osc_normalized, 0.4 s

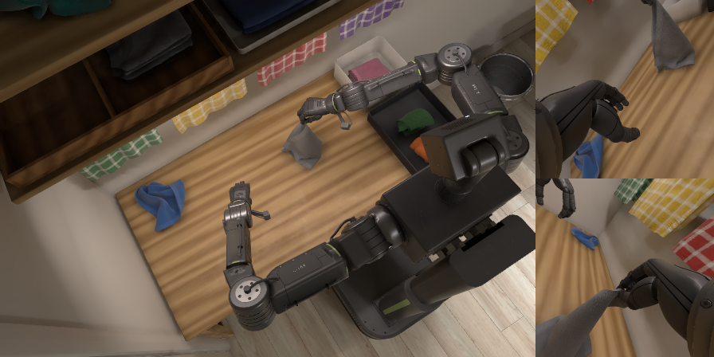R 529 88 1036, 18 25 -95, 58 75 31, 0, tips 13 40 101, 19 47 106, 3 46 104, -11 41 103, -24 44 92. L 421 386 988, 9 -5 -99, -90 42 -10, 42, tips 12 -12 104, 18 -67 105, 3 -67 105, -10 -67 102, -23 -69 92. Base. Camera -59 452 2288, 36 -11 -93, -52 -85 -10

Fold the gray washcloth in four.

[-0.178, -0.130, -0.198, -0.053, 0.043, -0.134, 1.00, 0.000, 0.000, 0.000, 0.000, 0.000, 0.000, 0.000, 0.000, 0.000, 0.000, 0.000, 0.000, 0.000, 0.000, 0.000, 0.000, 0.000, 0.000, 0.000, 0.000, 0.000, -0.05, 0.000, 0.000, 0.000, 0.000, 0.000, 0.000, 0.000, 0.000, 0.000, 0.000, 0.000, 0.000, 0.000, 0.000, 0.000, 0.000, 0.000, 0.000]
